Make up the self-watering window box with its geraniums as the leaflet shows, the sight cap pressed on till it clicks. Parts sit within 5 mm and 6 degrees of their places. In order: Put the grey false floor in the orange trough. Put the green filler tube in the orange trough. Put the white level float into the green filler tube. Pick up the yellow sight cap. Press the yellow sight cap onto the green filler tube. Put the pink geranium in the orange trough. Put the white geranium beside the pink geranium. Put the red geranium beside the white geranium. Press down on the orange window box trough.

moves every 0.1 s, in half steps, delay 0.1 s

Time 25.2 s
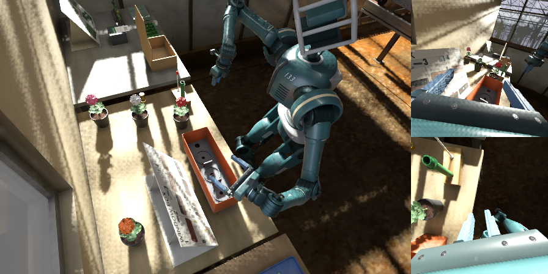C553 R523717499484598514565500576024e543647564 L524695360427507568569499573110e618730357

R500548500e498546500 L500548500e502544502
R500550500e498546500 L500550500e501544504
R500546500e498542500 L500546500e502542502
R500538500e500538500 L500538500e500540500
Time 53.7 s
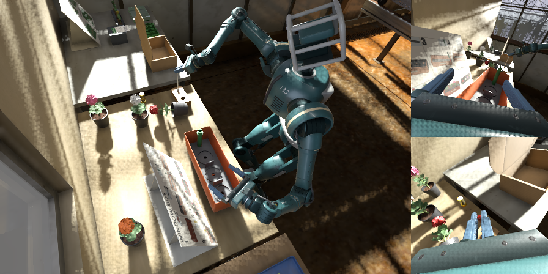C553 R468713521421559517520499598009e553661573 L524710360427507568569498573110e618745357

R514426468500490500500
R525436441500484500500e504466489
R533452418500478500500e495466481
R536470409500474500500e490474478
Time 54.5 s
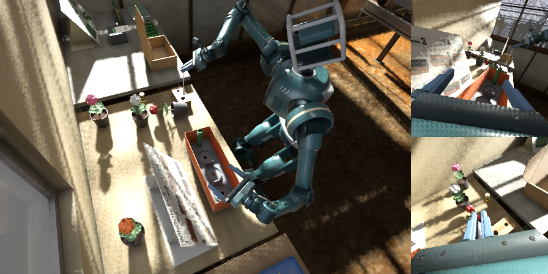C553 R480693493420559494493499600009e551651566 L524710360427507568569498573110e618745357

R542478402500472500500e483474460
R541478404500472500500e483476458
R541478404498472500500e485476457
R541478404498472500500e486478455
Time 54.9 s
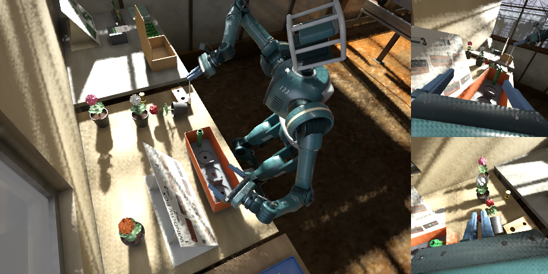C553 R490688469423559475469499595009e546643555 L524710360427507568569499573110e618745357

R541478404500472500500e484480451
R541478406500472500500e485482449
R543478404500470500500e487482447
R543478404500472500500e487484445
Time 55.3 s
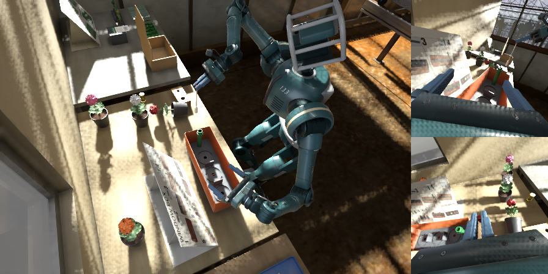C553 R498683451429559462452500588009e544640546 L524710360427507568569498573110e618745357

R543478404500472500500e488486443
R543478406498472500500e490490443
R537480417498476500500e491494450
R533484431500480500500e494496456
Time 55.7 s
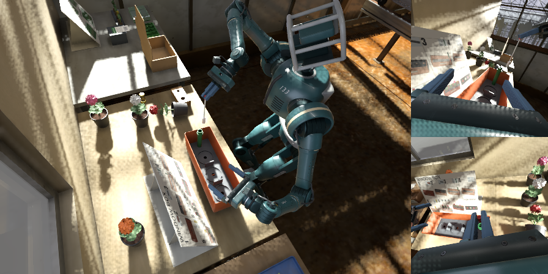C553 R508679429439559447434500575009e541637533 L524710360427507568569499573110e618745357

R523488451500484500500e495498469
R514492468500490500500e497498481
R507496485
R503498494498498502500
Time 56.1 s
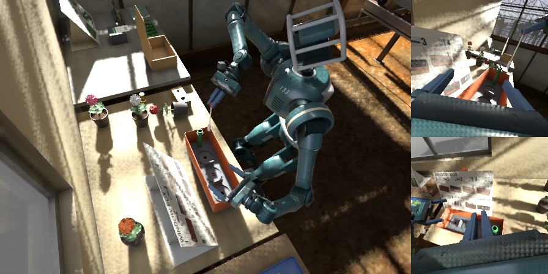C553 R514676417446560440426500567009e540636525 L524710360427507568569499573110e618745357

hold
hold
hold
hold
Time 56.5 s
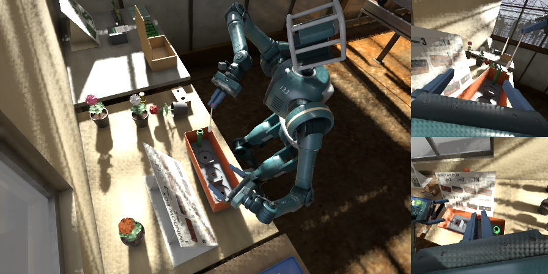C553 R514676417446559439425500566009e540636525 L524710360427507568569498573110e618745357

R485504505
R469508513
R458510517502498498500
R456512517
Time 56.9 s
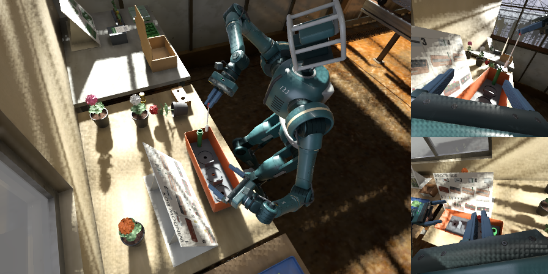C553 R508677419447559439425500566009e539639528 L524710360427507568569498573110e618745357

R467512512
R482514507
R491514503
R496516501
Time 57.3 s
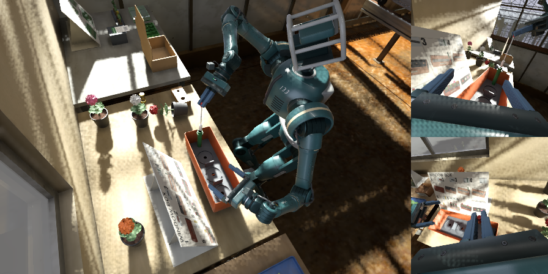C553 R503680421447560439425500566009e537642530 L524710360427507568569498573110e618745357

R500516500
R500514500
R500510500
hold
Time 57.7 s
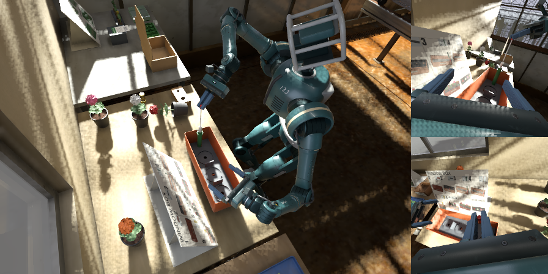C553 R503683421447560439425500566009e536643529 L524710360427507568569498573110e618745357

hold
hold
R500514500e500500498
R500532500e496506497
R500550500
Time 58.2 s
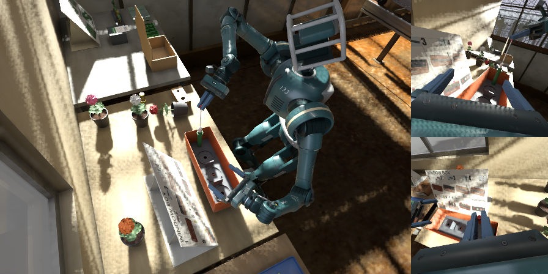C553 R503684421447560440425500566009e536643529 L524710360427507568569498573110e618745357

R500568500
R500578500
R500584500e477544490
R500582498e479542490
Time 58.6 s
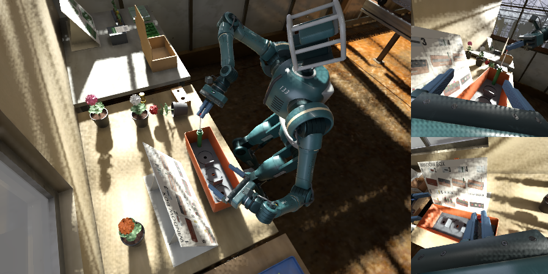C553 R503701421447560439425500566009e531652528 L524710360427507568569498573110e618745357

R500574498e481544491
R500558500e485538495
R500542502e489532494
R500530502e492524497
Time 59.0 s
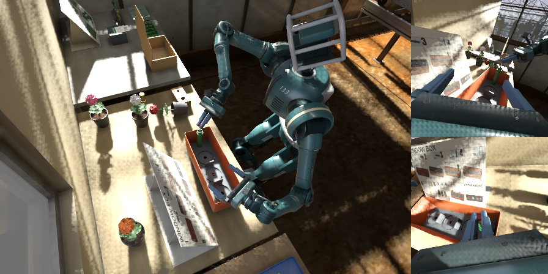C553 R503715421447560439425500566009e528660526 L524710360427507568569499573110e618745357

R500524500e494518497
R500512500e498506500
R500502500
hold
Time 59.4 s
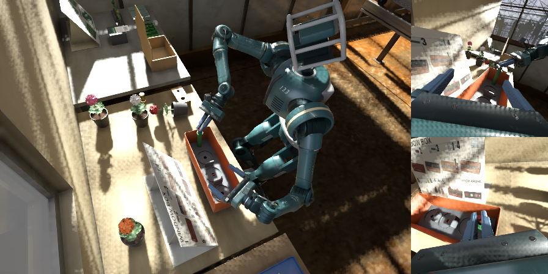C553 R503719421447559439425500566009e527662526 L524710360427507568569499573110e618745357

hold
R500502500500500500517
hold
hold
hold
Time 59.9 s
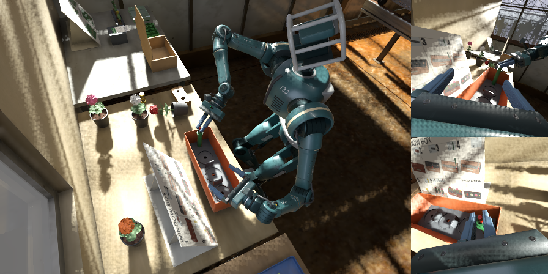C553 R503720421447559439425500566024e527663526 L524710360427507568569498573110e618745357

hold
hold
R505494505
R514484515
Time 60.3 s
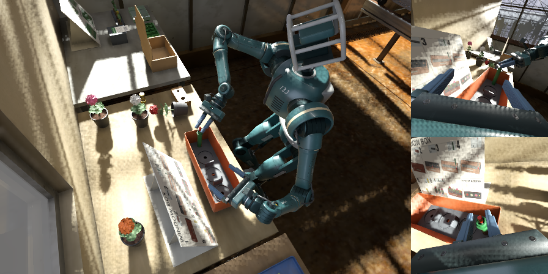C553 R503719421447560439425500566026e527662526 L524710360427507568569498573110e618745357

R515474529500502500520
R512468547500504500500
R489474561500510500500e519478554
R453486569500518500500e517488552
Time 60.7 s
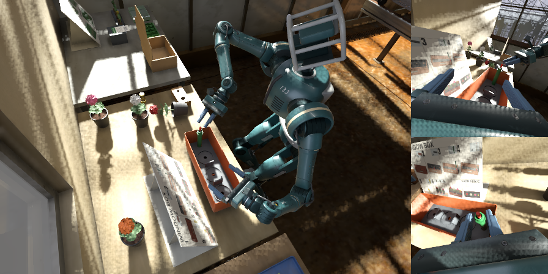C553 R506714427446559440426500567035e529659532 L524710360427507569569498573110e618745357

R431498569500522500500e514502547
R422500572500522502500e512508545
R422500573500522502500e513508541
R422500575500524502500e513508539
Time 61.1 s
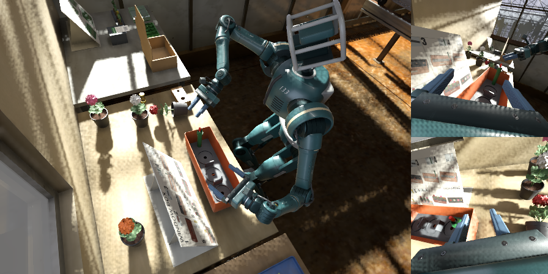C553 R491712445436559450438500579046e533659546 L524709360427507568569499573110e618745357

R424504572500524500500e511510530
R424506572500522502500e510510526
R424514572500522502500e506514521
R424524572500522502500e501520514
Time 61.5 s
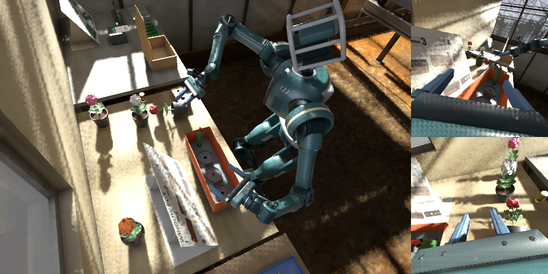C553 R473714461428558462453499588046e535662552 L524710360427507568569498573110e618745357

R429532567500522502500
R434540565500522502500
R434548565500520502500
R436552564500518502500e492532499
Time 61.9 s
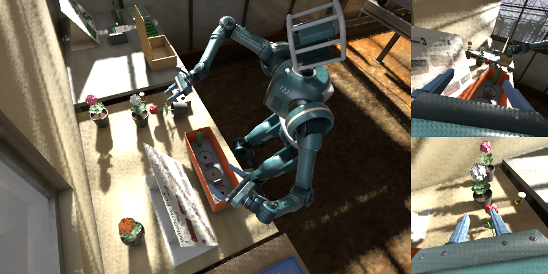C553 R457722476422557474468499595046e534669554 L524710360427507568569499573110e618745357

R438552562500520500500
R437552560500520502500
R437554560500520502500
R439554560500518502500
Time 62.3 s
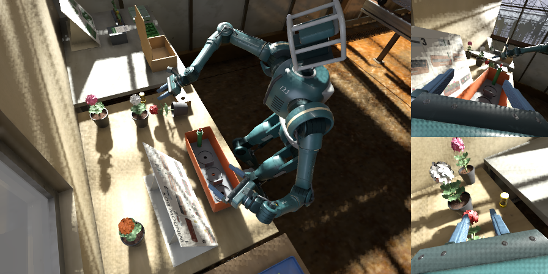C553 R445732488419556485481499598046e533675553 L524710360427507568569499573110e618745357

R443548557500516502500e489528480
R451542548500516502500
R461530538500514500500
R473522526500508500500
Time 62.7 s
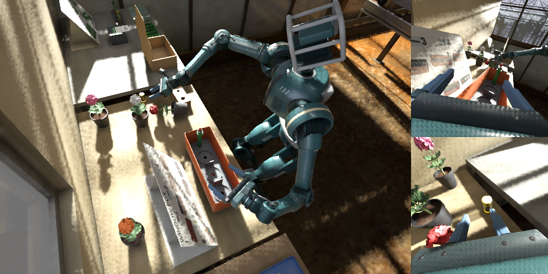C553 R432744501417556496494499600046e530682548 L524710360427507568569498573110e618746356

R485512516500504502500
R495506505
R498500502
hold
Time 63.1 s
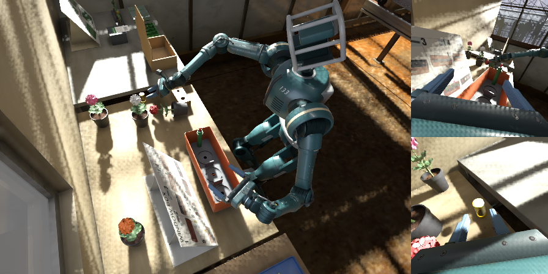C553 R428747505417555499498500600046e529685546 L524710360427507568569498573110e618745356

hold
R490508500
R478516500500502500500
R466526498
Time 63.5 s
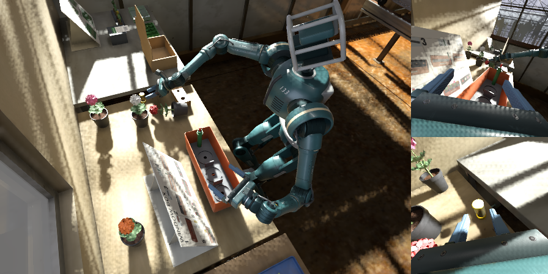C553 R425749505417555499499500600046e528687544 L524710360427507568569498573110e618745356

R460528499
R462526499
R469520501
R480514500
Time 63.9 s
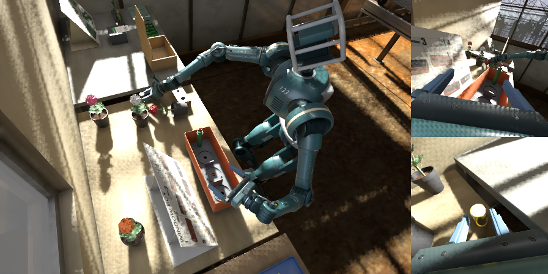C553 R417755505417555500499500600046e526693534 L524710360427507568569498573110e618745356

R486508500
R492504501
hold
R500500500
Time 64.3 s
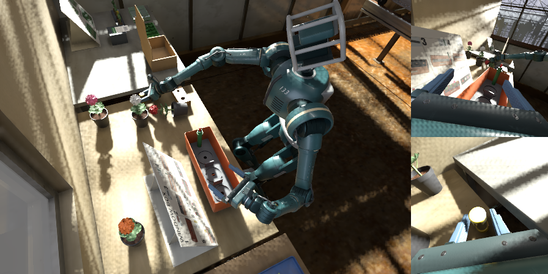C553 R415756505417555500499500600046e526695530 L524710360427507568569498573110e618745356

R500500498500500500460
R500500500500500500460
R500500500500500500460
R500500500500500500466
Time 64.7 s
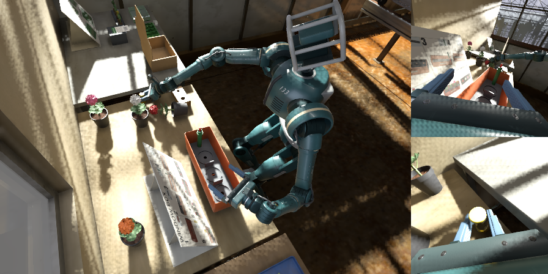C553 R415756505417555500499500600029e526695530 L524710360427507568569498573110e618745356

hold
hold
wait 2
R502482498
R507464493500498500500e497466516
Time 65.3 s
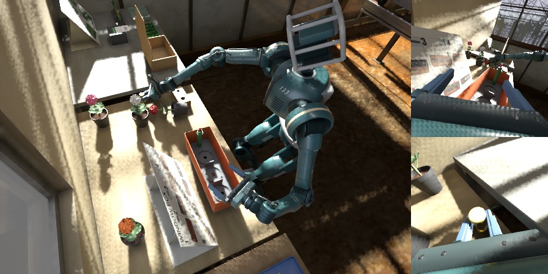C553 R416756505417555500499500600028e526695530 L524710360427507568569498573110e618745356

R520448479498494500500
R537442462498490500500
R554444447500486500500
R564448434500482500500
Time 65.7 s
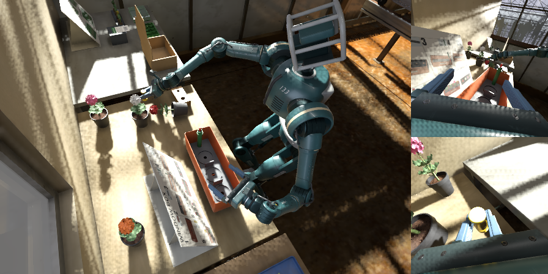C553 R421744499417555495494500600028e526686537 L524710360427507568569499573110e618745357

R568448429500480500500
R565450430500480498500e511454520
R568448429500480498500e510454514
R568450429500480500500e510462512
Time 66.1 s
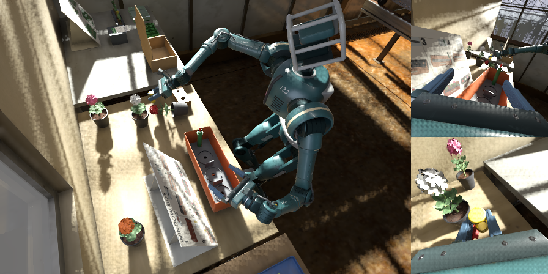C553 R436732483418555482479500598028e529676545 L524710360427507569569498573110e618745357

R570450427500480500500e509464508
R569452429500480498500e508462501
R570454427500478498500
R572458425500478500500
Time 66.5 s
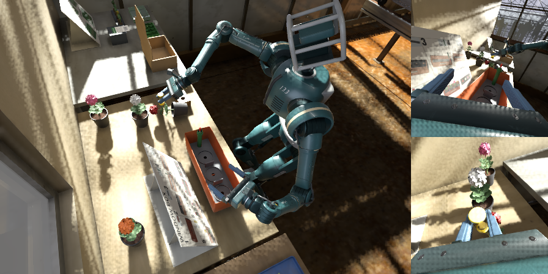C553 R452721468422556470464500593028e531668546 L524710360427507569569499573110e618745357

R575462422500480500500e500474486
R575468422500480500500e500472480
R575472422500478500500e498476475
R574478424500478500500e497480473
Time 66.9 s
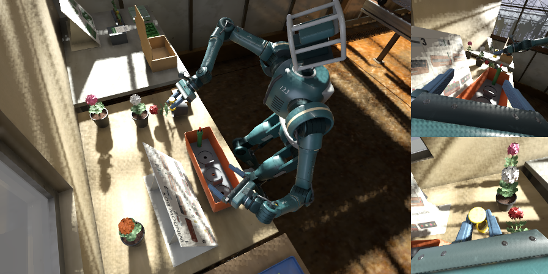C553 R469713451428555458450500586028e531662543 L524710360427507568569499573110e618745357

R576480424500478498500e496482467
R577478422500478498500e496480465
R577478420500478500500e497480461
R574478424500478500500e497482459
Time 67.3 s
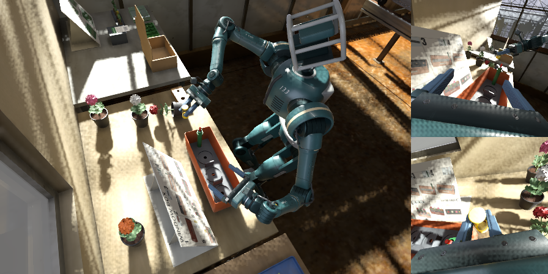C553 R488707431437556445434500575028e530656534 L524710360427507568569498573110e618745357

R569482433500480500500e499484461
R559488443498484500500e498488465
R537504462498490500500
R518516481500494500500
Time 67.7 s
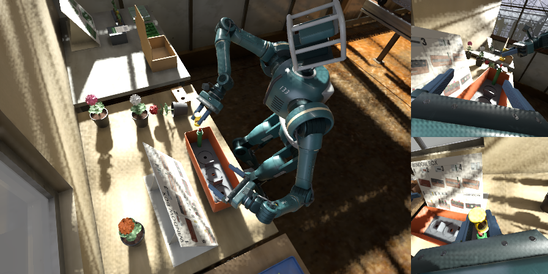C553 R501705419444556438426500567028e530654526 L524710360427507568569499573110e618745357

R505516495
hold
hold
hold
R503516505
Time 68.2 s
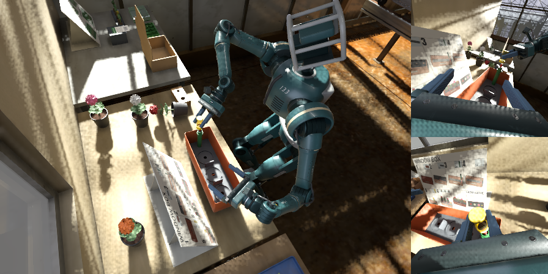C553 R501707418445556438425500566028e529656525 L524710360427507568569498573110e618745357

R507530507
R505530505
R502524502
R502520500
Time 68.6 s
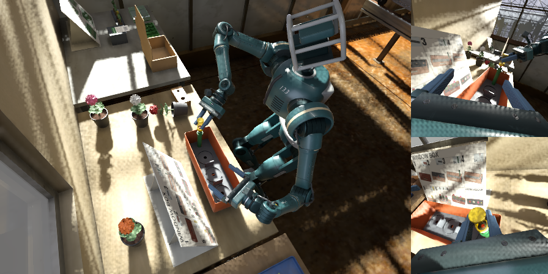C553 R502713419445556438425500566028e527660526 L524710360427507568569498573110e618745357

R500514500502498498500
R498512500505498493500e503488494
R496510499508500487500e506478489
R498512498513500486500e508472479
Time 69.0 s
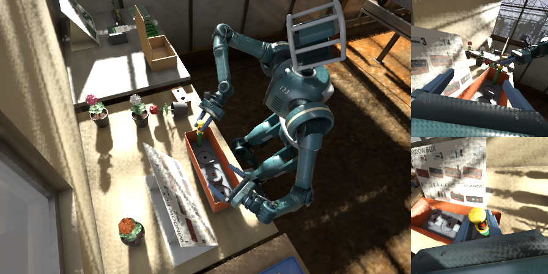C553 R502715419448559439425501566028e528659525 L524710360427507568569498573110e618745357

R499516496518500491500
R503516496519500507500
R505502497514498525500
R506496501499498530500
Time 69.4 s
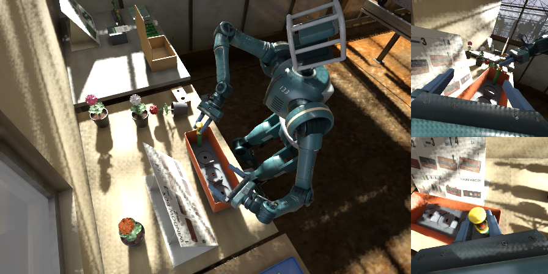C553 R502718419449566446425495565028e529655520 L524710360427507568569498573110e618745357

R506494503483498529500
R505494507470498519500e486550534
R503496509464498506500
R499498508467498490500
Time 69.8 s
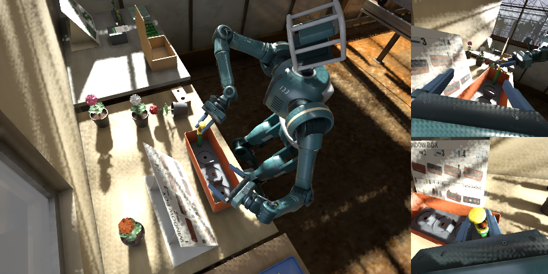C553 R503717419438549439426487566028e527661522 L524710360427507568569498573110e618745357

R495500505476498477500
R491504503489496470500e506490525
R490504498502496466500e510456502
R493504495517498471500
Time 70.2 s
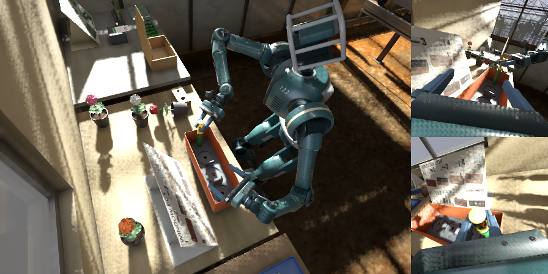C553 R502717421446546430425510565028e526668531 L524710360427507568569499573110e618745357

R497504493528498481500
R501500494531498499500
R503498496526500513500e517452452
R504500499509500518500
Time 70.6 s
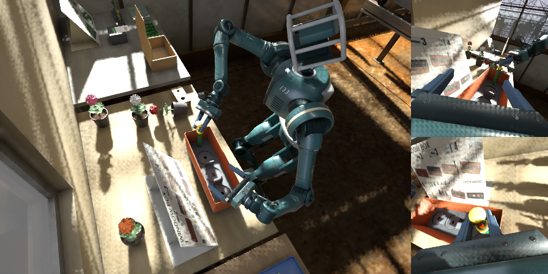C553 R502718419453565440425506566028e531650520 L524710360427507568569498573110e618745357

R504500501493500517500
R501500504488500512500
R502500502491500506500
R502500500495500503500
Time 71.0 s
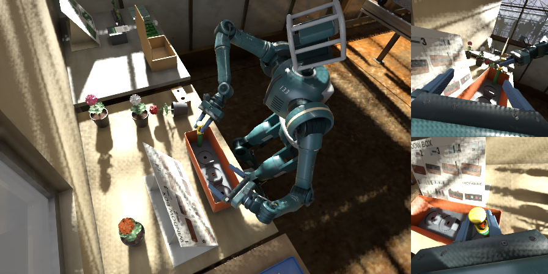C553 R502718419446558439425500566028e529654522 L524710360427507568569498573110e618745357

R500500500498500502500
hold
hold
R500506500
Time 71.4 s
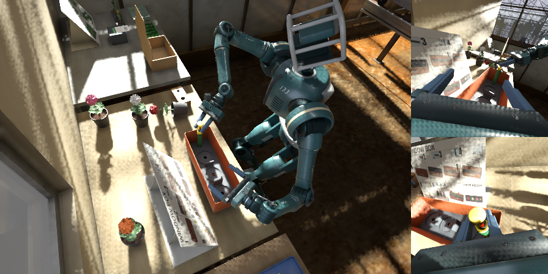C553 R502718420445556438425500566028e529656523 L524710360427507568569498573110e618745357

R500514500
R500516500
R502520500e497508495
R500524500e497508493
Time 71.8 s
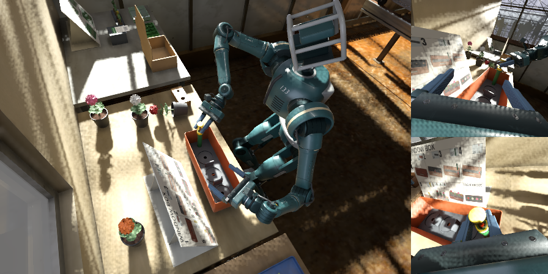C553 R502719419445555437425500566028e528658523 L524709360427507568569499573110e618745357

R498528500
R498528500
hold
R498518500
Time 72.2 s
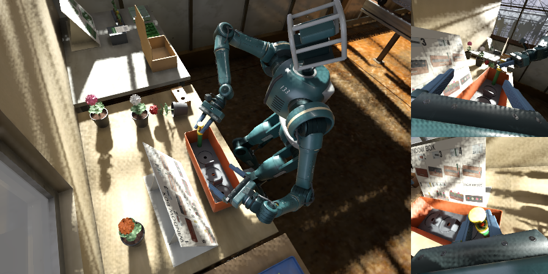C553 R502719420445555437425500566028e528658523 L524709360427507568569499573110e618745357

R500508500
R498500500
R500494500
R500492500
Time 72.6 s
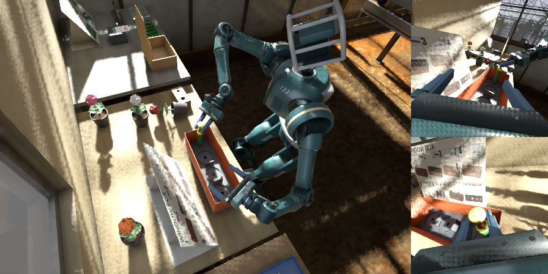C553 R502719420445556437425500566028e528658523 L524710360427507568569498573110e618745357

hold
hold
hold
R500506500 L489490502497498495500
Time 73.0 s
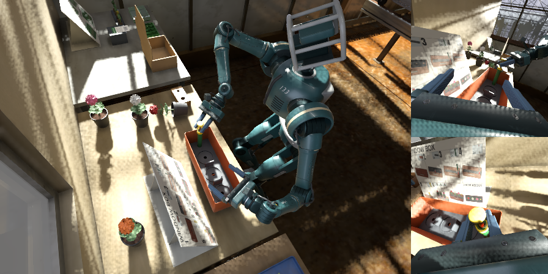C553 R502718420446556437425500566028e528657523 L524710360427507568569499573110e618745357

R500512500500500500518 L479476506492498490500
L465462512488496486500
R502504502 L455450514483494483500
R509492508e505486505 L447438515480494478500
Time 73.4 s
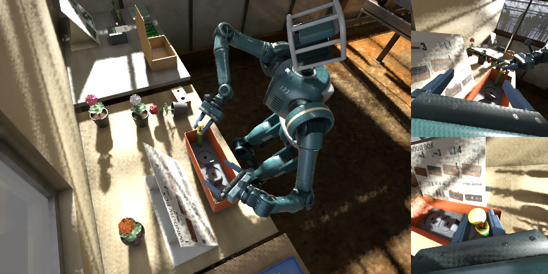C553 R502719420445556438425500566042e528658523 L518703362427518566567498575110e615740351

R515484517 L444434517480494476500
R520478524 L449440515481492478500
R524476527 L455448512483492481500
R526468527 L458450509483494483500
